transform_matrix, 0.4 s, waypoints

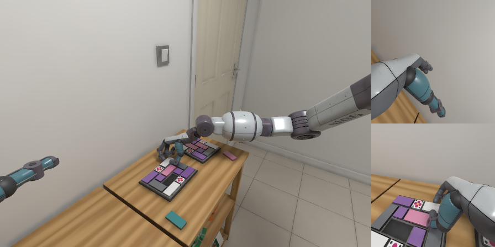R 752 -282 20, 14 52 -84, 97 -25 0, 14, tips 25 33 133, 26 80 136, 9 56 79. L 814 227 383, 36 -93 -9, -93 -37 8, 119, tips 21 13 152, 30 -130 154, 6 -130 154. Camera 455 361 596, 27 -85 -46, -95 -31 2
right matrix: 0.212 0.967 0.139 0.752 0.814 -0.253 0.523 -0.282 0.541 0.002 -0.841 0.020; gripper: 0.014; thumb: 0.025 0.033 0.133; index: 0.026 0.080 0.136; middle: 0.009 0.056 0.079
left matrix: 0.107 -0.927 0.360 0.814 -0.059 -0.368 -0.928 0.227 0.993 0.078 -0.094 0.383; gripper: 0.119; thumb: 0.021 0.013 0.152; index: 0.030 -0.130 0.154; middle: 0.006 -0.130 0.154

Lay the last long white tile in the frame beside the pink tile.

right matrix: 0.211 0.967 0.140 0.752 0.814 -0.253 0.523 -0.282 0.541 0.004 -0.841 0.018; gripper: 0.020; thumb: 0.024 0.029 0.134; index: 0.025 0.085 0.136
left matrix: 0.107 -0.927 0.360 0.814 -0.059 -0.368 -0.928 0.227 0.993 0.078 -0.094 0.384
